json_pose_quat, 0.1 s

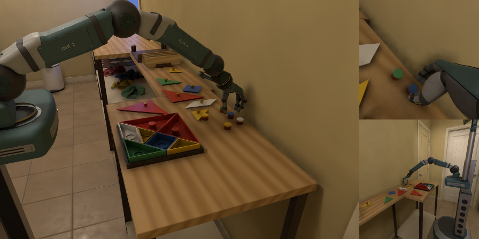R 795 122 39, 0 0 -100, 99 14 0, 42, tips 15 19 125, 22 75 125, 4 75 125. Base. Camera 266 -731 532, 29 83 -48, 94 -34 -1
{"arm": {"position": [0.795, 0.122, 0.039], "rotation": [0.001, -0.654, -0.756, 0.001], "gripper": 0.042, "thumb": [0.015, 0.019, 0.125], "index": [0.022, 0.075, 0.125], "middle": [0.004, 0.075, 0.125]}, "base": [0.000, 0.000, 0.000]}

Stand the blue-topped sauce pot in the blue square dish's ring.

{"arm": {"position": [0.795, 0.122, 0.024], "rotation": [0.001, -0.654, -0.757, 0.000], "thumb": [0.015, 0.018, 0.125], "middle": [0.004, 0.076, 0.125]}}
